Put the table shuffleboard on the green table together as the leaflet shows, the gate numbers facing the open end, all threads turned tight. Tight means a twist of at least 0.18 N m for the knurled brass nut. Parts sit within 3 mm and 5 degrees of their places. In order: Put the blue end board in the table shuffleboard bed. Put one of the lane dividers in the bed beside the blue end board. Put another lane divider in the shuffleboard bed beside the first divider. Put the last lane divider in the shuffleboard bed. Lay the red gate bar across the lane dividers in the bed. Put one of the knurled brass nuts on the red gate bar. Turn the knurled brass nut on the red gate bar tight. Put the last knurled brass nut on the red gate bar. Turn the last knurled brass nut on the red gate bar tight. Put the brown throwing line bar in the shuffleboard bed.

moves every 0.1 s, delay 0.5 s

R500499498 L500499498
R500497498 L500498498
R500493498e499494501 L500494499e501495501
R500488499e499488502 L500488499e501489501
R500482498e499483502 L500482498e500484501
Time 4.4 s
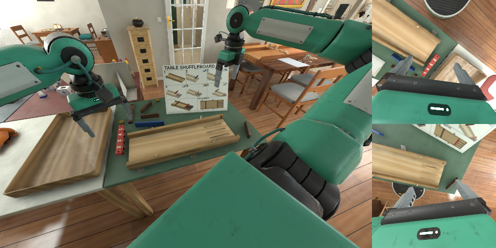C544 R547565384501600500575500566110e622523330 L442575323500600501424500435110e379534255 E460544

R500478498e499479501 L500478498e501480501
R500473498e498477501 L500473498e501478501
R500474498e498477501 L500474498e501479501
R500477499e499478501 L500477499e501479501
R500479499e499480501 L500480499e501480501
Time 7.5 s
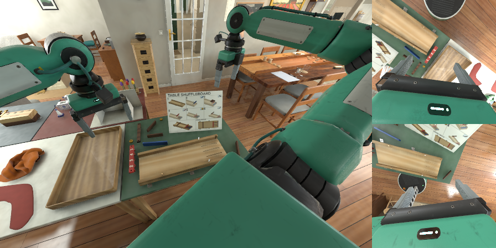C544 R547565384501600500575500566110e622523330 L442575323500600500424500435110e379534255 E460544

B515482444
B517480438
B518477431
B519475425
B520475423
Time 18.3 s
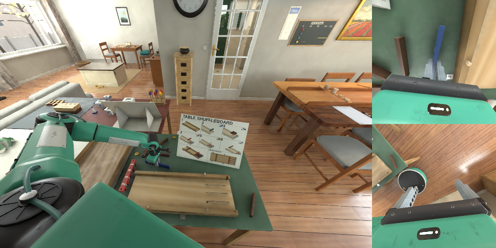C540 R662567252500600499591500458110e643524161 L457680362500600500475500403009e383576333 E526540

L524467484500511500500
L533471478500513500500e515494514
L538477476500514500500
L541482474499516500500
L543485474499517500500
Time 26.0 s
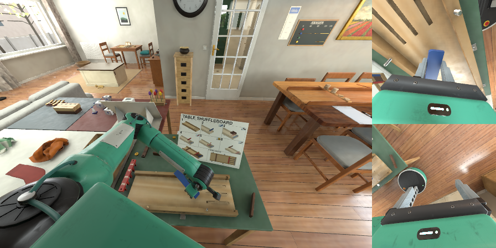C540 R662567252500600499591500458110e643524161 L512670318486598514429500429036e442589356 E526540

L532471511491469498500
L532473511491470497500
L534474511491470496500
L536474512491470495500
L538473514492469494500
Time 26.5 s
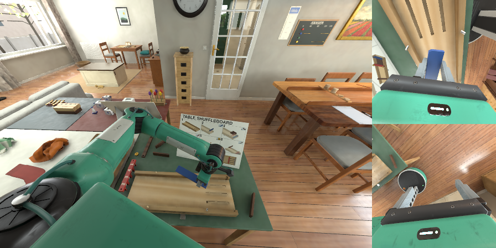C540 R662567252500600499591500458110e643524161 L524652323482598492466486407036e446585357 E526540

L538473515493470493500
L537475514494474493500
L532479513495479494500
L523484510497486496500
L513490506499492497500
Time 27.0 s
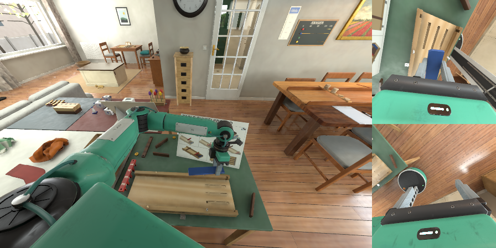C540 R662567251500600499591500458110e643524161 L541639329497596471515471405036e450584357 E526540

L506495502
hold
hold
hold
R494503499501501501460
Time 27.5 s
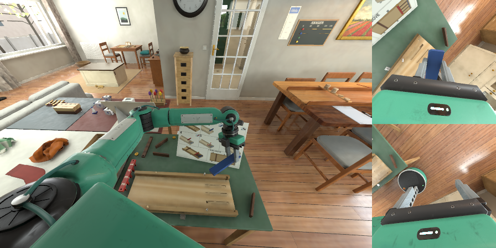C540 R662567251500600499591500458110e643524161 L560626337522591464550458425036e455584357 E526540

R487509500501501502460 L498499499500499500500
R477517504502502504460
R467524508504504507460 L499499499500500500500
R459528512505505509476
R456529516506505511500
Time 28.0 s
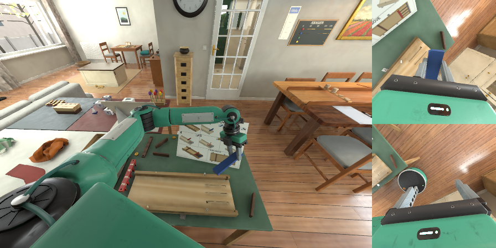C540 R661568251499600500590500457097e643525161 L561626337524591465551458425036e455584357 E526540

R454528520507506512500 L498499500
R453526522507507512500
R453525524508507512500
R455524525509507512500
R454523527510507513500
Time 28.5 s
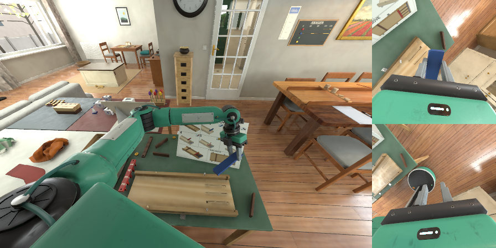C540 R646579256488599506587513452033e645532160 L561626337524591465552458426036e455584357 E526540

R455521528510507513500
R456520529510507512500
R456519530511507512500
R456518532511507511500e501571525
R456517532511507511500e496568527
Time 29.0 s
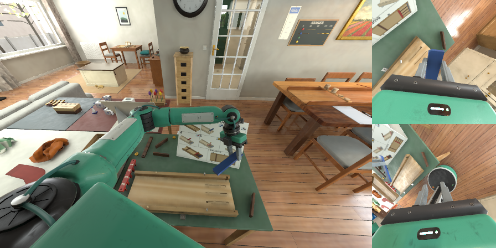C540 R621594269469592523574539446033e650545163 L561626337524591465552458426036e455584357 E526540

R456516533511508511500
R458515533511507510500
R457515534511507509500
R459514534511507508500
R459514535511506508500
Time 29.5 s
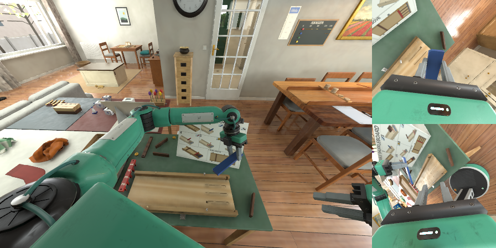C540 R598605285454577544556564447033e654577174 L561626337524591465552458426036e455584357 E526540

R460514535510506507500
R463512533509506506500
R467510529507505505500
R477508521505503503500
R487505512
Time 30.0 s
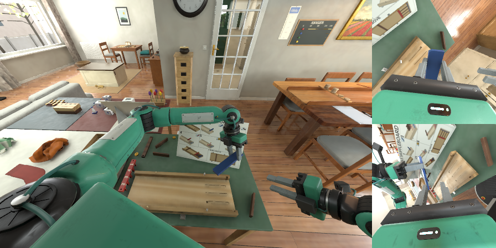C540 R573614306448555565534584457033e643616193 L561626337524591465552458426036e455584356 E526540

R494503505
hold
hold
hold
hold
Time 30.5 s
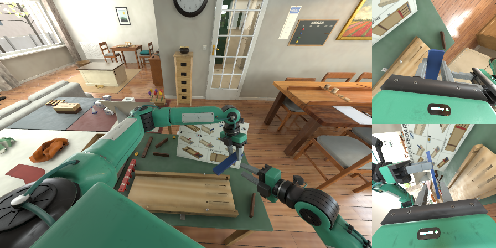C540 R559619319448543574524590465033e628634205 L561626337524591465552458426036e455584356 E526540

hold
hold
R498499499
hold
hold
R499499499
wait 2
R496502503501499499500
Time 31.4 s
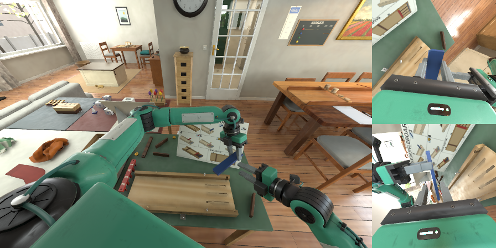C540 R558619320449543574524590465033e628635205 L561626337524591465552458426036e455584356 E526540

R493504507
R492505509501499499500
R491506510501499498500
R491506510501499499500
R491505510
R492505510
R492505509
R493505508500500499500
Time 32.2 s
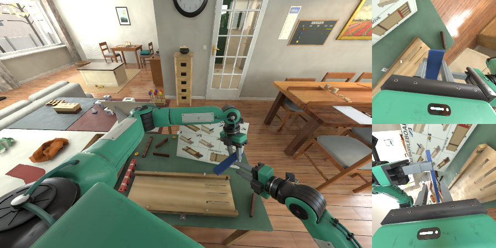C540 R556621323448542574526591467033e625637209 L561626337524591465552458426036e455584356 E526540

R494503506
R496501503
hold
hold
R499499499500500500466
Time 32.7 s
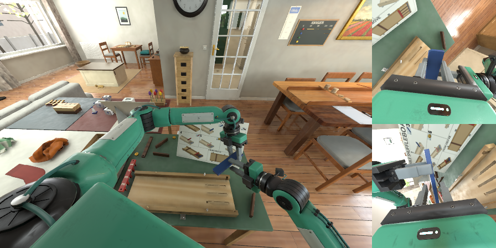C540 R552624328448542574527591467033e622639214 L561626337524591465552458426036e455584356 E526540

hold
hold
R500500499
hold
L499499499502500501500
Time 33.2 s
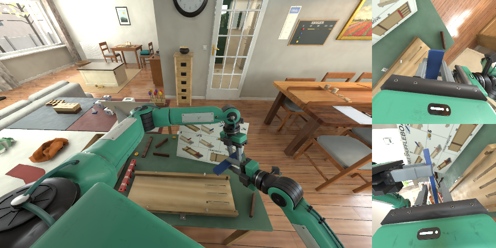C540 R550625330448543574527590467032e620640216 L561626337524591465552458426036e455584356 E526540

hold
hold
L499499499501500501516
hold
L499499500
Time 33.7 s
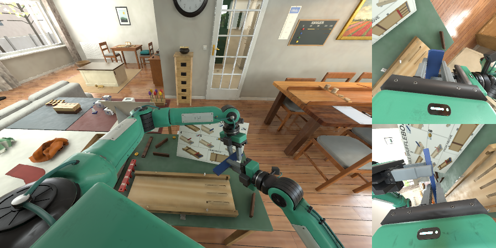C540 R550625330447541574527591468012e620640215 L561626337524590464551457426036e455584356 E526540

hold
L498497500
L497493502
L496486504
L494479507e496487503
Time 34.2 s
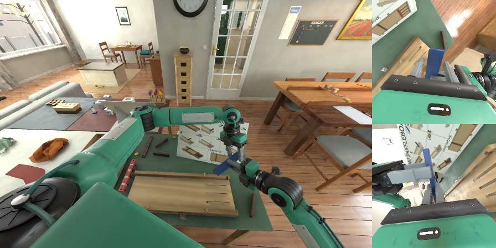C540 R551625330448542574527590467009e620640215 L561626337524591465552458426051e455584356 E526540

L493474509
L493473509
L493477507
L495483505
L497490503
